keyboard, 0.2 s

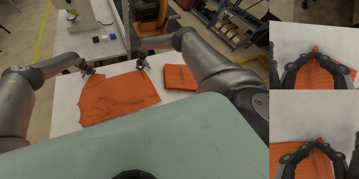R 60 715 586, -1 99 10, 96 -2 29, 0, tips 0 -9 145, 23 92 138, 0 8 147, -23 92 137. L -414 709 529, -10 94 33, 96 0 29, 0, tips 0 11 145, 23 -90 139, 0 -5 148, -23 -91 138. Base. Camera 739, 0 90 44, 100 0 0

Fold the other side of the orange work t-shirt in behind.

R> d2 r9 s5 i1 j1 index 0 -3 2 ring 0 -4 2 L> d3 r16 s11 i1 index 0 5 3 ring 0 3 3
